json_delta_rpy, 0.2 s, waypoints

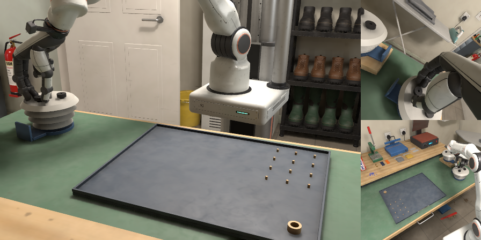R 673 -327 943, 0 0 -100, 2 -100 0, 33, tips 22 39 177, 34 94 178, 9 93 178, -14 57 94, -30 56 84. Base. Camera 1359 528 1263, -81 -46 -36, -50 87 0

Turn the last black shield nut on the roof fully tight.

{"arm": {"position": {"x": 0.6, "y": 1.6, "z": -0.2}, "rotation": {"roll": 0.2, "pitch": 0.1, "yaw": 37.1}, "thumb": {"thumb_x": -0.3, "thumb_y": -0.3, "thumb_z": 0.0}, "index": {"index_x": 0.0, "index_y": -0.1, "index_z": 0.0}, "middle": {"middle_x": 0.0, "middle_y": 0.8, "middle_z": 0.1}, "ring": {"ring_x": -0.1, "ring_y": 0.0, "ring_z": 0.2}, "little": {"little_x": 0.3, "little_y": 0.0, "little_z": 0.0}}, "base": {"forward": -0.5, "left": -0.2, "turn_left": 0.0}}
